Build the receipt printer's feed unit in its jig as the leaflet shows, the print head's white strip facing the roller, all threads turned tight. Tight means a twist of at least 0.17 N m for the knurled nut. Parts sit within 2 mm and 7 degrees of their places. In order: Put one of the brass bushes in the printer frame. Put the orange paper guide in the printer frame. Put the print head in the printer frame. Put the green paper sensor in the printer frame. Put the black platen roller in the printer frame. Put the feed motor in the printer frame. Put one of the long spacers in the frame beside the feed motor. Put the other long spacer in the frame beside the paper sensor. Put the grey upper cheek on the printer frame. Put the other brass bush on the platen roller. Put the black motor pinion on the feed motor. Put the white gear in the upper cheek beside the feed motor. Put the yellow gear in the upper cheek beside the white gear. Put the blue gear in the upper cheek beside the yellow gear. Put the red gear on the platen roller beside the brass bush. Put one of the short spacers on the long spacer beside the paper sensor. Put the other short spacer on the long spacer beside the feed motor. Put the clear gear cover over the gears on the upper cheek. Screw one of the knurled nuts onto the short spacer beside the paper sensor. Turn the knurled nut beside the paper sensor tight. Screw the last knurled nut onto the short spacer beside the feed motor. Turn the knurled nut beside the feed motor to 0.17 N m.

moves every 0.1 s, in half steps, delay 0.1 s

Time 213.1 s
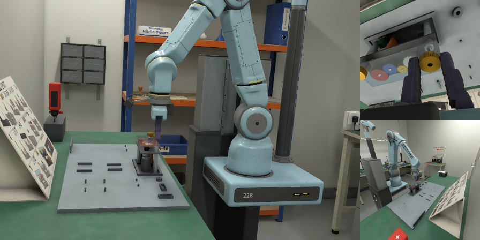C510 R487564537500600501507501400023e536454564

R500510500
R500510500
R500510500
R500508500
R500508500
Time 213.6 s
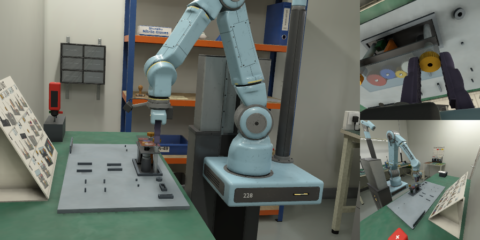C510 R487567537500600501507501400023e533454564

R500506500
hold
hold
R501502502500526500504
R506502501498554501500
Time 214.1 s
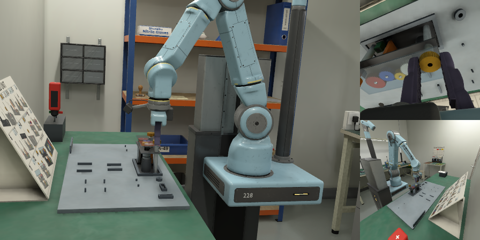C510 R487568537500600501505501400023e532455564

R507502499498578501500
R509502498500596500500
R509502495500604500500
R508502494500606500500
R506502492500606500500
